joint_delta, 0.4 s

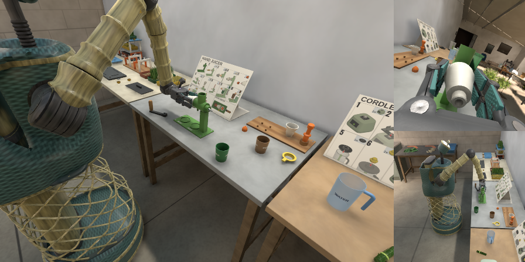R joints 134 -16 24 114 -73 -102 160, 622 -161 151, 14 -99 -1, -99 -14 9, 55. Torso joints 505. Base. Camera 116 -908 586, 48 67 -56, 83 -56 3

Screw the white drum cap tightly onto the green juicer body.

R501499499500501501502515 B500500500
